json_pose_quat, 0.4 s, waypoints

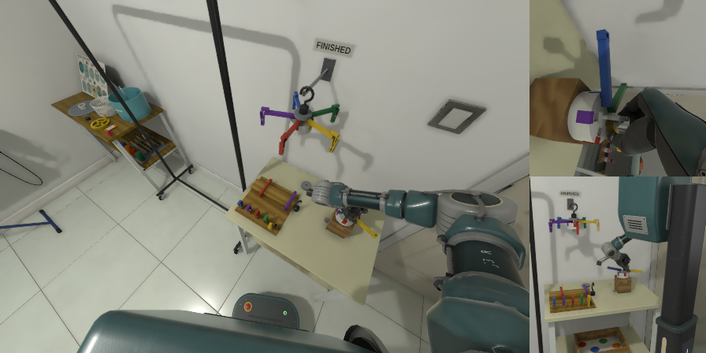R 456 -310 135, -44 -52 -73, 73 -68 4, 1, tips 15 36 124, 16 58 125, 7 45 62, -10 42 56, -22 42 51. Base. Camera 128 6 787, 60 8 -80, 13 -99 0
{"arm": {"position": [0.456, -0.310, 0.135], "rotation": [0.163, 0.856, 0.365, -0.328], "gripper": 0.001, "thumb": [0.015, 0.036, 0.124], "index": [0.016, 0.058, 0.125], "middle": [0.007, 0.045, 0.062], "ring": [-0.010, 0.042, 0.056], "little": [-0.022, 0.042, 0.051]}, "base": [0.000, 0.000, 0.000]}

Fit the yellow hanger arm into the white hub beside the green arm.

{"arm": {"position": [0.456, -0.310, 0.134], "gripper": 0.005, "thumb": [0.015, 0.032, 0.124], "index": [0.015, 0.061, 0.126], "middle": [0.006, 0.045, 0.062]}}
